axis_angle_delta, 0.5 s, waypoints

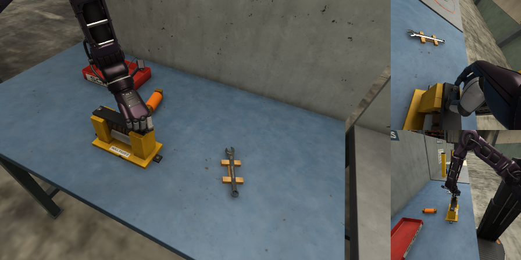R 6 -503 122, 0 -1 -100, -95 30 0, 7, tips 15 24 90, 15 52 91, 5 37 53, -8 35 48, -18 35 43. Base. Camera -326 -208 573, 34 -60 -72, -84 -54 5

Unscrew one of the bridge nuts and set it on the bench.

position: 0.4 0.0 0.0; rotation: 0.00 -0.01 -1.00 64.9; gripper: 0.8; thumb: 0.0 0.1 0.0; index: 0.0 0.1 0.0; middle: 0.0 0.0 0.4; ring: 0.0 -0.1 0.3; little: 0.0 -0.1 0.3
base: 0.0 0.0 0.0
